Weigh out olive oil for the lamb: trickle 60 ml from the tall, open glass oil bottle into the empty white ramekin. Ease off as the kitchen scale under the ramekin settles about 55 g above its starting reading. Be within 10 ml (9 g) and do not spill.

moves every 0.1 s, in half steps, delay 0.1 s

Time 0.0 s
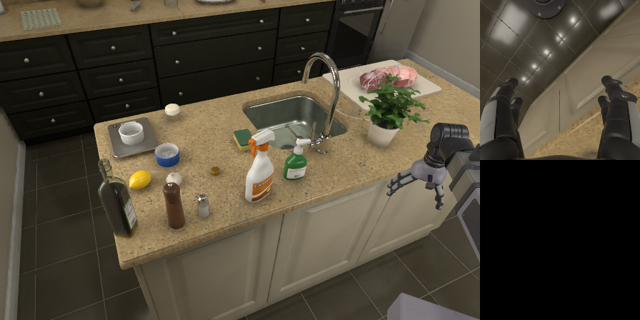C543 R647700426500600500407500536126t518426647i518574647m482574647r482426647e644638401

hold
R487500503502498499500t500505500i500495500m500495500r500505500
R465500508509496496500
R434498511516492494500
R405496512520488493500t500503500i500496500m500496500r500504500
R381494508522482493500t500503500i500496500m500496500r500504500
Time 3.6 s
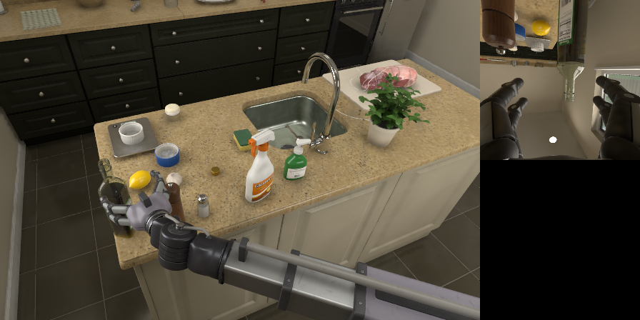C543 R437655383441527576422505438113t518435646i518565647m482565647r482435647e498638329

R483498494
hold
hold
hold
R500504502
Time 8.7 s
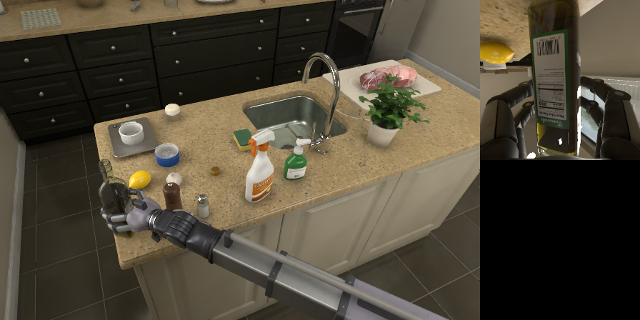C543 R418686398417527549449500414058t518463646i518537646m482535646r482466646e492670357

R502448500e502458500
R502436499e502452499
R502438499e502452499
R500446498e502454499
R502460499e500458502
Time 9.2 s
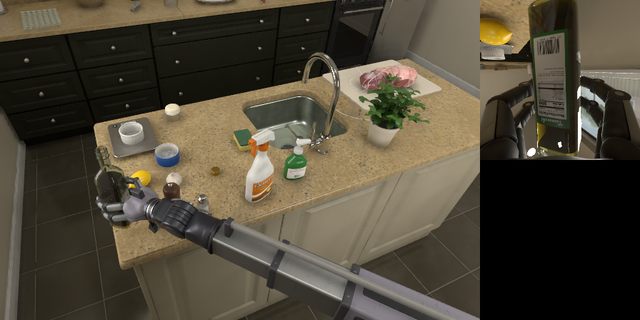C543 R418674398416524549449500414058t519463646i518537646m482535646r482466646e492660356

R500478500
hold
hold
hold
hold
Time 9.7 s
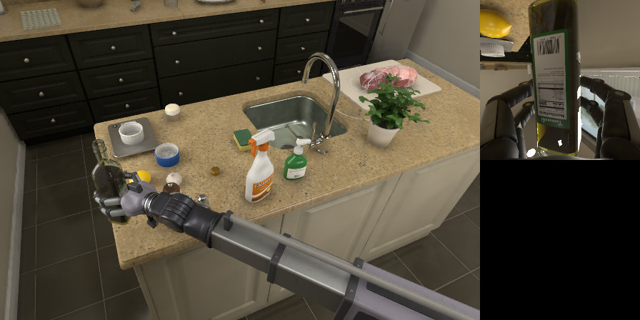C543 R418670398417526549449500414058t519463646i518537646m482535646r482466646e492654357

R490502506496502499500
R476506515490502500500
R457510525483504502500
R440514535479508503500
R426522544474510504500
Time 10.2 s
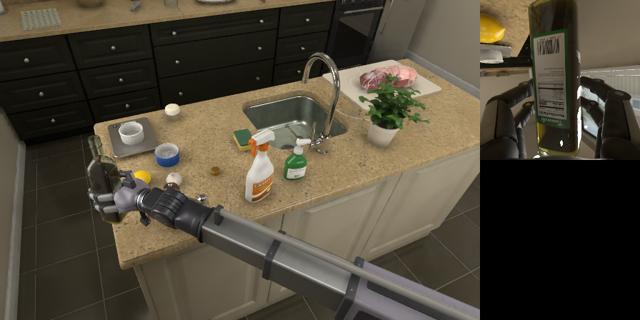C543 R412672402418529549447492415058t519463646i518537646m482535646r482466646e487654360

R416526552468512503500
R419526555466512504500
R423524554466514504500
R431526549466512504500
R438526543468512505500
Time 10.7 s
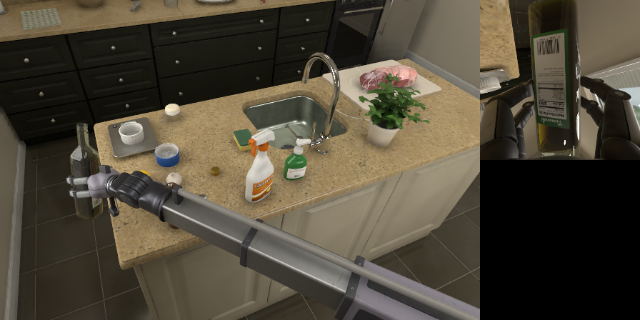C543 R391679415422541548439467428058t519462646i518537646m482535646r482466646e463654373

R451522542468512505500
R459522542466510504500
R468520548464510506500
R475518552466510504500
R484516558466510504500
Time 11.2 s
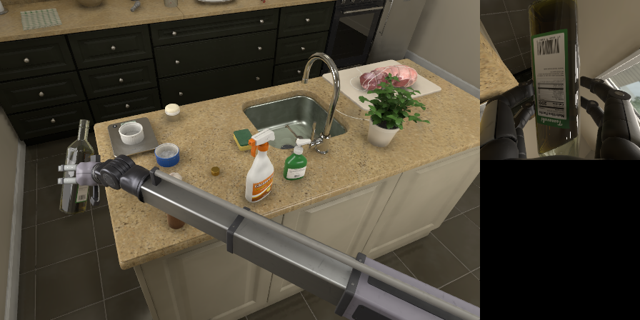C543 R379685427424550541435445448058t519462646i518536646m482535646r482466646e448654388

R490516566466512504500
R496514569466512506500
R502514568466510506500
R507516572466510504500
R511518575465510502500
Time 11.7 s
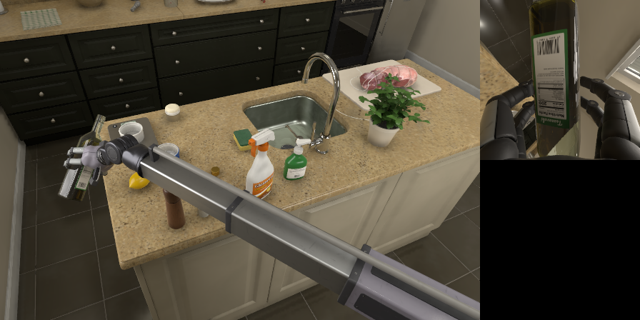C543 R377690444425558532434430473058t519462646i518536646m482535646r482466646e444654409

R516520572465508500500
R523522567464508495500
R526522554465504494500r500542484
R524518537466502494500
R518506519471500501500
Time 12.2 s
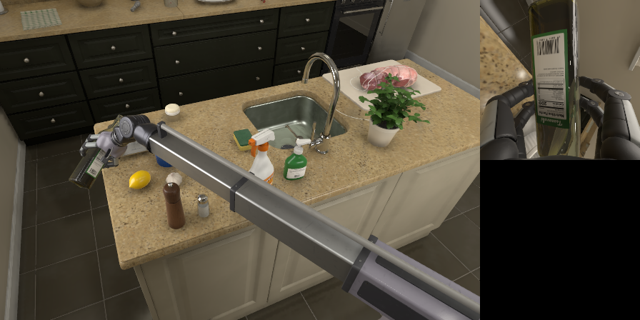C543 R381696461429568516431428500058t518462646i518536646m482535646r482466646e445654433

R511494507474500506500
R504488499482498508500t500533490i500453481m500454481r500545482
R500490498488500507500
R500492498493500504500
R502496499
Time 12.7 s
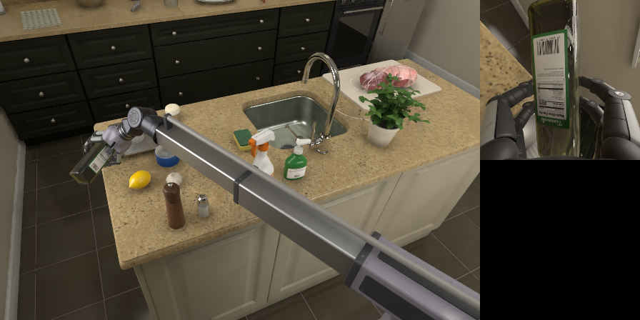C543 R382695462426567504434426513058t518462646i518536646m482535646r482466646e447654443

hold
hold
hold
hold
hold
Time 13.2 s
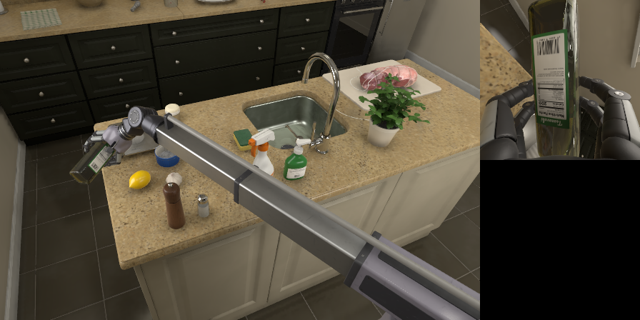C543 R383695462426567504434426514058t518462646i518536646m482535646r482466646e448654443

R503498497
hold
hold
hold
hold
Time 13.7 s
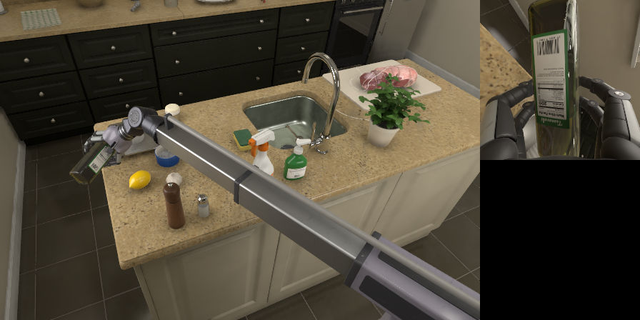C543 R383695462426567504434426514058t518462646i518536646m482535646r482466646e448654443

hold
hold
hold
hold
hold
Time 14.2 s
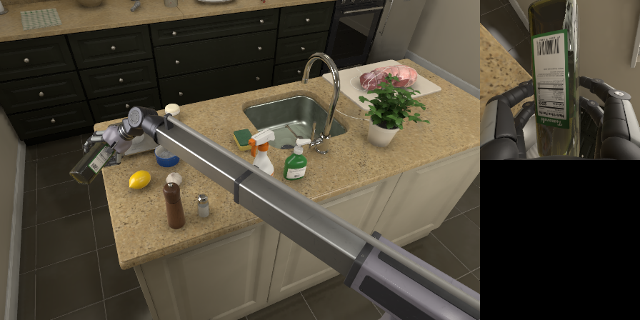C543 R383695462426567504434426514058t518462646i518536646m482535646r482466646e448654443

hold
hold
hold
hold
hold
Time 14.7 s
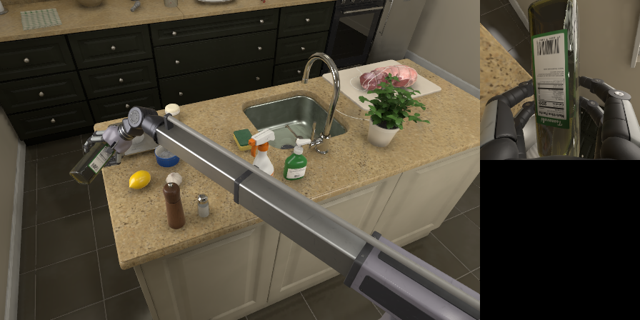C543 R383695462426567504434426514058t518462646i518536646m482535646r482466646e448654443

hold
hold
hold
hold
hold
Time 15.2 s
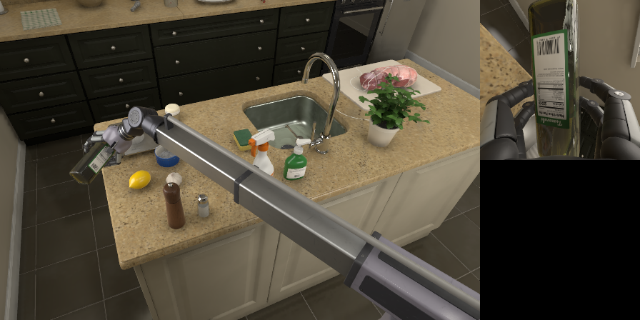C543 R383695462426567504434426514058t518462646i518536646m482535646r482466646e448654443

hold
hold
hold
hold
R502496500498500501500
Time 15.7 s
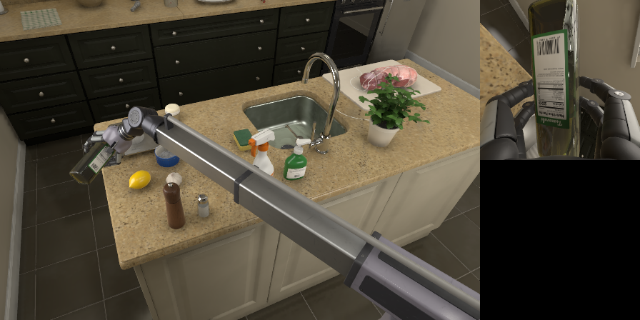C543 R383695462426567504434426514058t518462646i518536646m482535646r482466646e448654443

hold
hold
hold
hold
hold
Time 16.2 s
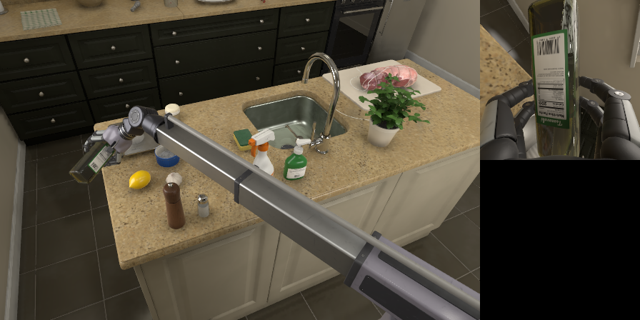C543 R383695462425566503435426514058t518462646i518536646m482535646r482466646e448654444

R502496499500500502500
R502496499498500501500
hold
hold
hold
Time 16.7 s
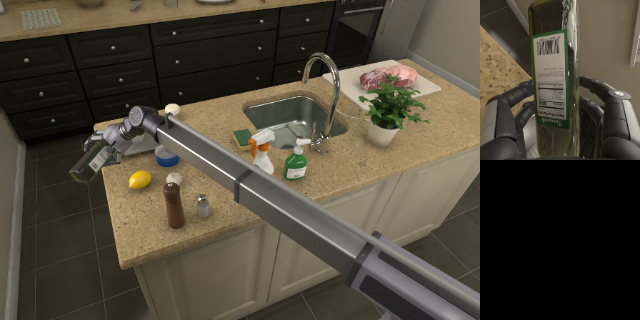C543 R383694462425566503435425515058t518462646i518536646m482535646r482466646e448654444

hold
hold
R502496499500500502500
hold
hold
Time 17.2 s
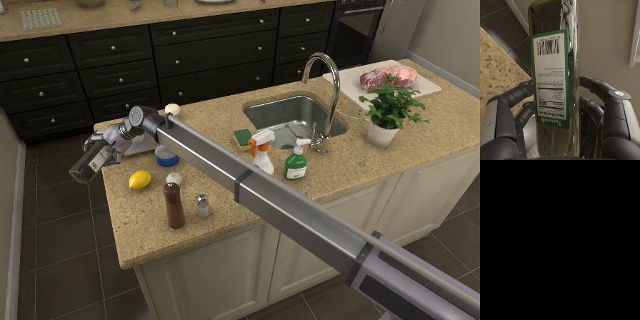C543 R383694462424565502436425515058t518462646i518536646m482535646r482466646e448654444

hold
hold
hold
hold
R502498499498500501500
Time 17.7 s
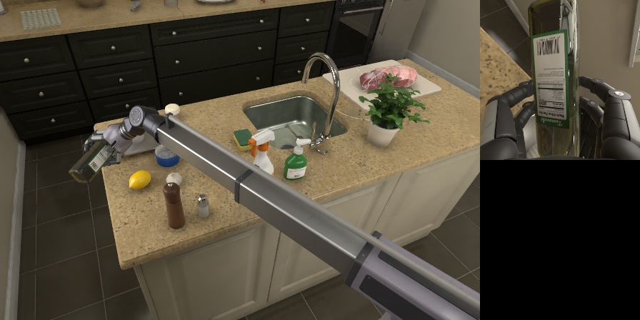C543 R383694462424565502436425515058t518462646i518536646m482535646r482466646e449654444

hold
hold
hold
hold
hold
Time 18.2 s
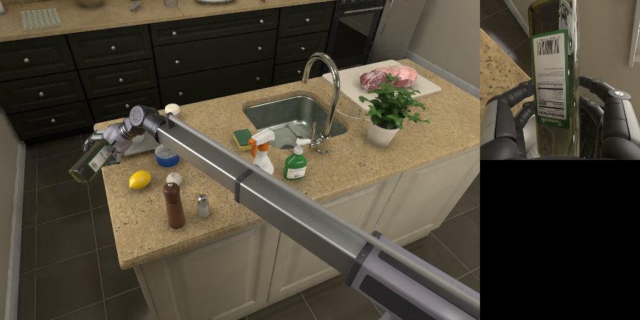C543 R383694462424565502436425516058t518462646i518536646m482535646r482466646e449654444

hold
hold
hold
hold
hold
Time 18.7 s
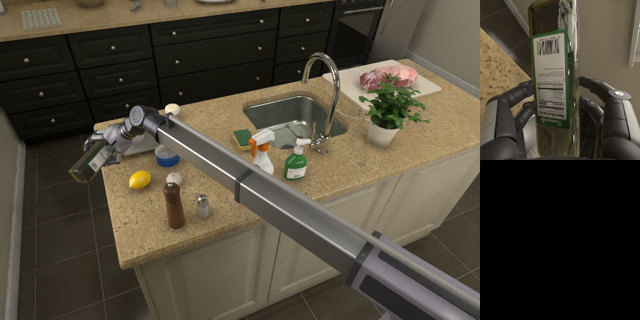C543 R383694462424565502436425516058t518462646i518536646m482535646r482466646e449654444

R502498500
hold
hold
R502498499
hold
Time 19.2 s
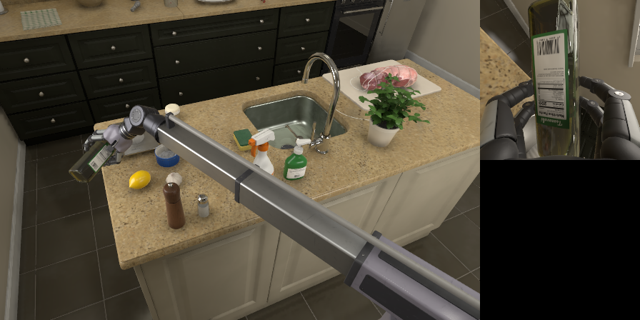C543 R383694462424565502436425516058t518462646i518536646m482535646r482466646e449654444

hold
hold
hold
hold
R502496499498500501500
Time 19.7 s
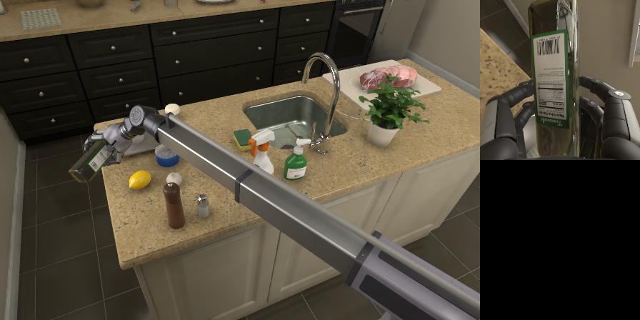C543 R383694462424565502436425516058t518462646i518536646m482535646r482466646e449654444

hold
hold
hold
hold
hold
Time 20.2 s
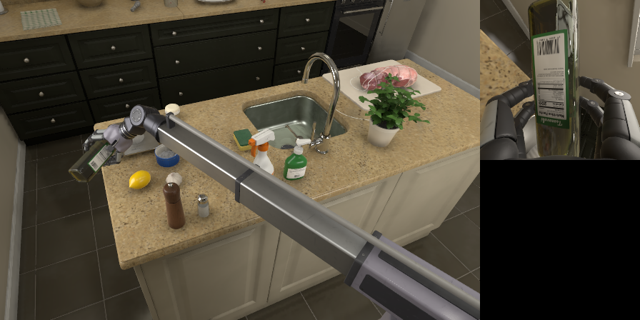C543 R383694462424565501436425517058t518462646i518536646m482535646r482466646e449654445

hold
hold
hold
hold
hold
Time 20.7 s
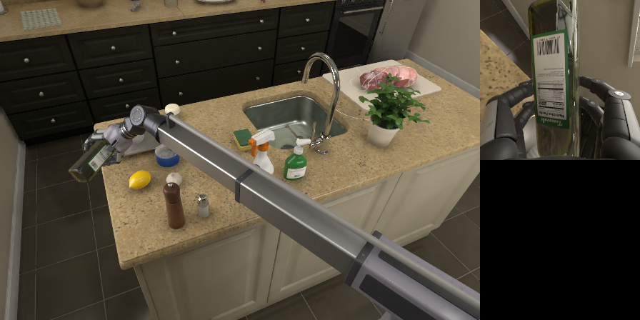C543 R383694462424565501436425517058t518462646i518536646m482535646r482466646e449654445

hold
hold
hold
hold
hold
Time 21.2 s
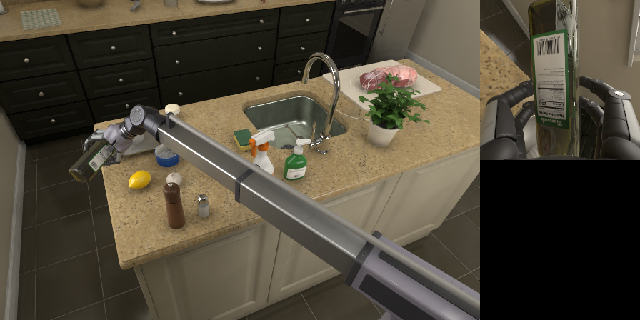C543 R383694462424565501436425517058t518462646i518536646m482535646r482466646e449654445

hold
hold
hold
hold
hold
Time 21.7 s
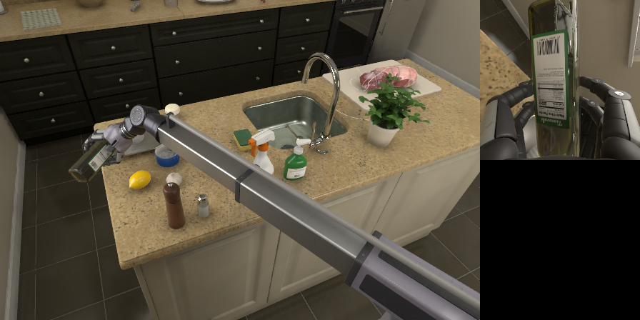C543 R383694462424565501436425517058t518462646i518536646m482535646r482466646e449654445

hold
R502500500502500500500
hold
hold
hold
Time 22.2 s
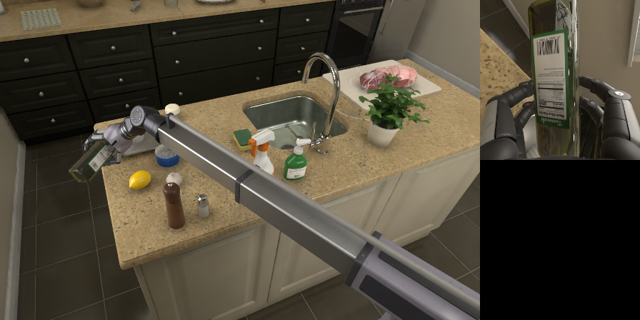C543 R383694462424564502437424516058t518462646i518536646m482535646r482466646e449654444

hold
hold
hold
hold
hold
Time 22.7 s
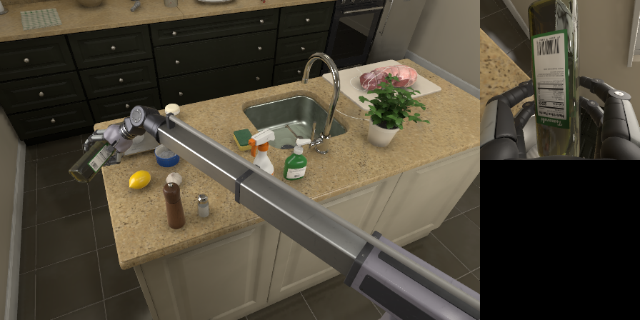C543 R383694462424565502437424516058t518462646i518536646m482535646r482466646e449654444

hold
hold
hold
R502506499508500494500
R502512499515500489500
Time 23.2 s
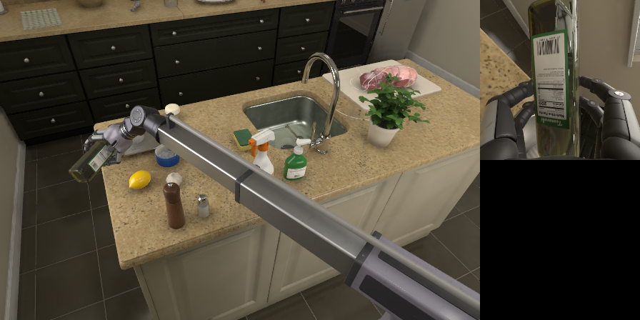C543 R383694462424565502436425516058t518462646i518536646m482535646r482466646e449654444

R500514498517500488500
R501510502517502490500
R503506503512502493500
hold
R502498499
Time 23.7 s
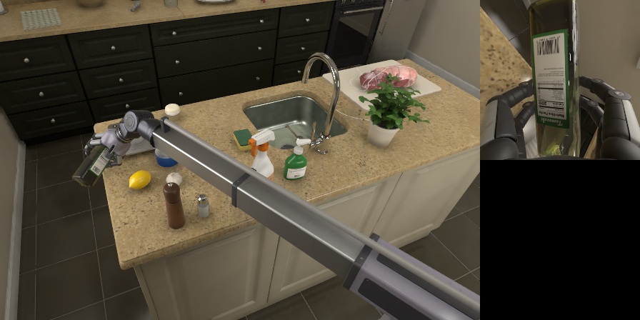C543 R383697462430570512430429506058t518462646i518536646m482535646r482466646e446654440

hold
hold
hold
hold
hold
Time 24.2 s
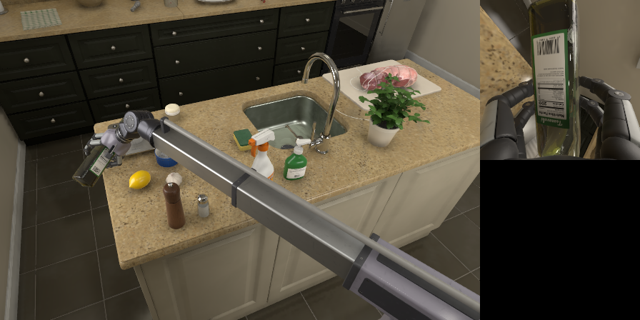C543 R383697462430570512430429506058t518462646i518536646m482535646r482466646e446654439

hold
hold
hold
R502498499498500500500
hold
